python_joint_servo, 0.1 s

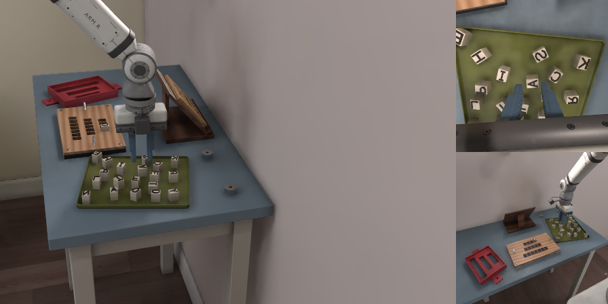R joints 8 30 109 1 41 -95, 557 -67 917, 0 1 -100, 100 -6 0, 26. Torso joints 496. Base. Camera 368 -1226 1596, 28 82 -49, 95 -30 5
arm.servo_j([0.136, 0.518, 1.908, 0.009, 0.721, -1.653])
arm.gripper.move(0.026)
torso.move(0.496)
base.move(0.000, 0.000, 0.000)

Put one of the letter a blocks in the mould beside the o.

arm.servo_j([0.138, 0.531, 1.906, 0.004, 0.707, -1.652])
